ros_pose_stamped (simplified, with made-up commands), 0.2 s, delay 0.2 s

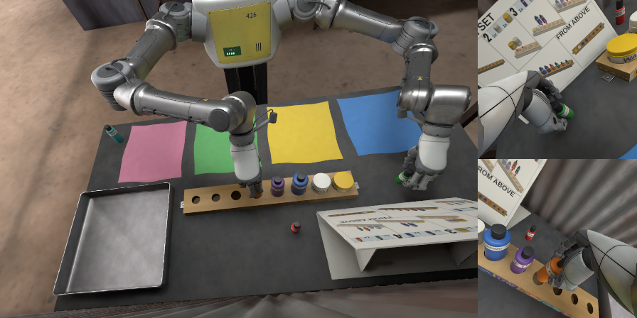R 686 -18 126, 0 0 -100, 100 -1 0, 28, tips 15 26 134, 26 71 136, 7 69 135, -11 47 60. L 686 450 54, 0 0 -100, -98 21 0, 44, tips 14 -21 134, 25 -81 136, 7 -81 135, -11 -44 72. Base. Camera 964 -6 759, -50 -7 -86, 7 99 -12
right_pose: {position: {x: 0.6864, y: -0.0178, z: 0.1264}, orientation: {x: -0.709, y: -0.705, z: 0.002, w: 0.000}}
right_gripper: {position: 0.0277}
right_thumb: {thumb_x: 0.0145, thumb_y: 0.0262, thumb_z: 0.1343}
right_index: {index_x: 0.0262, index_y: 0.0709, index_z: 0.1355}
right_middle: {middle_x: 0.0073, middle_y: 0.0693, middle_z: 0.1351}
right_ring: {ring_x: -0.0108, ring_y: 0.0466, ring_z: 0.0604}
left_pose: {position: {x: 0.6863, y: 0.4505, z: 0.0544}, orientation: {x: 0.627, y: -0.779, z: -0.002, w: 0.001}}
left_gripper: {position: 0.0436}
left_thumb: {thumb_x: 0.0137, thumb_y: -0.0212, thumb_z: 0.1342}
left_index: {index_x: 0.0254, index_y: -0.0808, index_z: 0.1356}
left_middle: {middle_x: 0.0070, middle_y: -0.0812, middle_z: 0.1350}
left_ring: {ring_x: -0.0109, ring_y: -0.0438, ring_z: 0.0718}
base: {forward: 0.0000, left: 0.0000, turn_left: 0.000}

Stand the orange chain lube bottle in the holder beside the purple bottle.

right_pose: {position: {x: 0.6859, y: -0.0171, z: 0.1105}, orientation: {x: -0.708, y: -0.706, z: 0.001, w: 0.002}}
right_gripper: {position: 0.0128}
right_thumb: {thumb_x: 0.0185, thumb_y: 0.0452, thumb_z: 0.1303}
right_index: {index_x: 0.0243, index_y: 0.0602, index_z: 0.1325}
right_middle: {middle_x: 0.0071, middle_y: 0.0622, middle_z: 0.1322}
right_ring: {ring_x: -0.0108, ring_y: 0.0459, ring_z: 0.0608}
left_pose: {position: {x: 0.6861, y: 0.4508, z: 0.0456}, orientation: {x: 0.628, y: -0.779, z: -0.002, w: 0.001}}
left_gripper: {position: 0.0349}
left_thumb: {thumb_x: 0.0147, thumb_y: -0.0261, thumb_z: 0.1342}
left_index: {index_x: 0.0254, index_y: -0.0752, index_z: 0.1356}
left_middle: {middle_x: 0.0070, middle_y: -0.0765, middle_z: 0.1349}
left_ring: {ring_x: -0.0109, ring_y: -0.0438, ring_z: 0.0719}
base: {forward: 0.0000, left: 0.0001, turn_left: 0.000}
